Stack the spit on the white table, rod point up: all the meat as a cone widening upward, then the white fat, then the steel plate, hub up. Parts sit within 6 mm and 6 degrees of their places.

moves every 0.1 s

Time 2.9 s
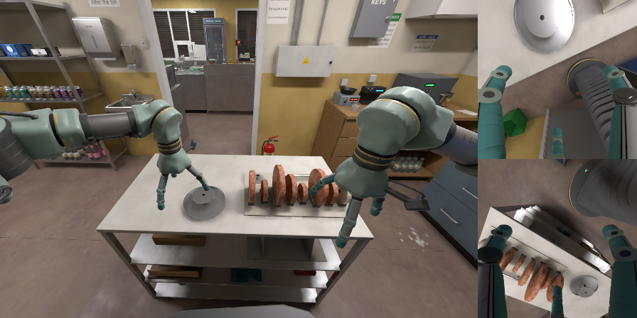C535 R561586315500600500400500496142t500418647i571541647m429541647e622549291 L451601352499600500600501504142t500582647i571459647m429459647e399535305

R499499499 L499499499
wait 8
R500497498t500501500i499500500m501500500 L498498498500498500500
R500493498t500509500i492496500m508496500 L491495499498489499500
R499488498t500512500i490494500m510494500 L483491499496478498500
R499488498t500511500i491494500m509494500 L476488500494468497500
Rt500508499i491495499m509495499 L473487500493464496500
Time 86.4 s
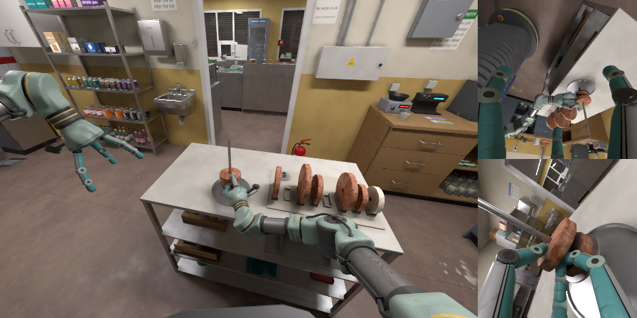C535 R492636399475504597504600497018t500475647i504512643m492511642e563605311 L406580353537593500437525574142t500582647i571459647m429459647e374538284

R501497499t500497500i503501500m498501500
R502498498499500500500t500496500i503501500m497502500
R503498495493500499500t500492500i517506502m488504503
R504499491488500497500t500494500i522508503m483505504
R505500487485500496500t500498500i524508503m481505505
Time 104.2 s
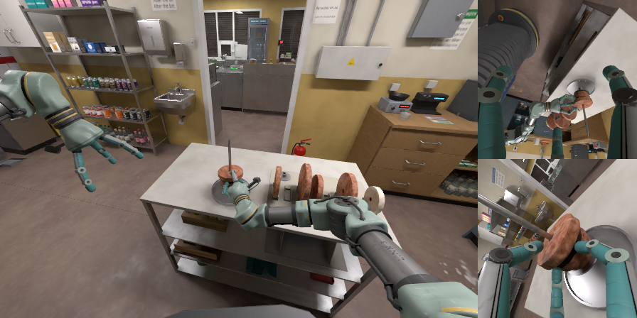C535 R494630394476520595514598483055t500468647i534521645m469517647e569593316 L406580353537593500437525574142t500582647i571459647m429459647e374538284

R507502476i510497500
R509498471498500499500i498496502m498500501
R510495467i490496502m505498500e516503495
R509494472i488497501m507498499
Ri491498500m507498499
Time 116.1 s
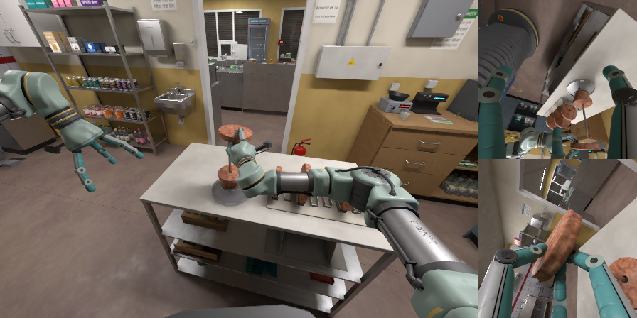C535 R496580396480498598494600500014t500475645i504509643m495509641e576572320 L406580353537593500437525574142t500582647i571459647m429459647e374538283

hold
hold
R500498499501499499500
hold
hold
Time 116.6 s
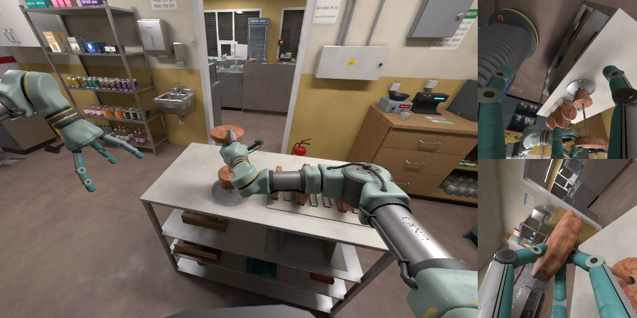C535 R491581398475498597501600503014t500475645i504509643m495509641e572570321 L406579353537593500437525574142t500582647i571459647m429459647e374538283

R505503499501500500500
R507509499501500499500
R508518498
R507523498e499513498
R504529498e496515498
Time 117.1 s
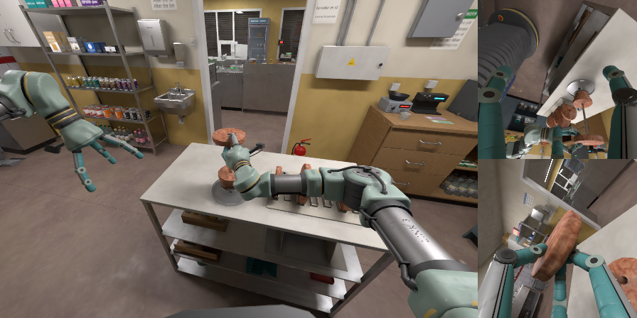C535 R493586398475498597502600503014t500475645i504509643m495509641e574573321 L406580353537593500437525574142t500582647i571459647m429459647e374538283

R503532499
R501539499500500500500
R500547499498500500500
R500553500498500499500
R501557500497500499500
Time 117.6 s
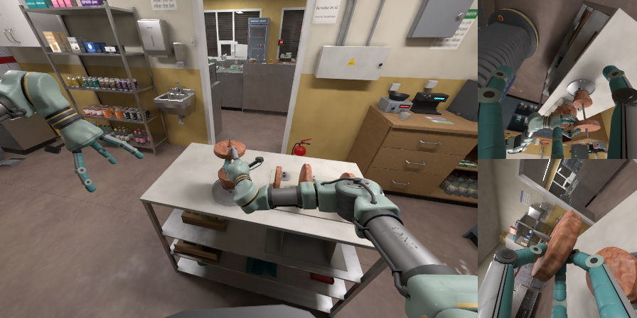C535 R493602398475499597502600501014t500475645i504509643m495509641e571581319 L406580353537593500437525574142t500582647i571459647m429459647e374538283

R501553499497500499500
R501546499496500499500e487519496
R501535498496500499500
R501526499
R501515499498500500500
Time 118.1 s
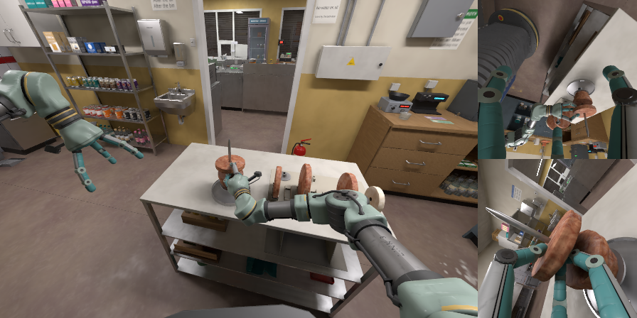C535 R493620398475505597504600496014t500475645i504509643m495509641e568589317 L406580353537593500437525574142t500582647i571459647m429459647e374538283

hold
hold
hold
R501498498
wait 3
R502497498
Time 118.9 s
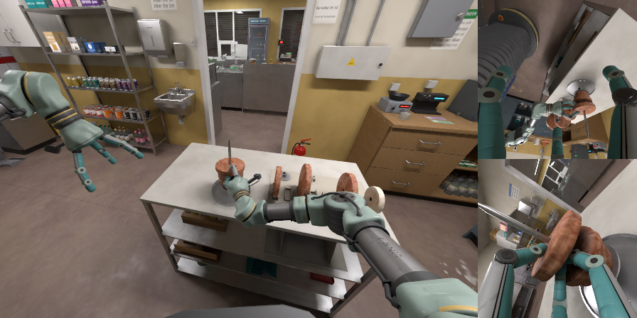C535 R493623398475506597504600495014t500475645i504509643m495509641e567590317 L406580353537593500437525574142t500582647i571459647m429459647e374538283

R502496498
hold
hold
hold
hold
R501498498500500500500t500517492i484487487m514488489
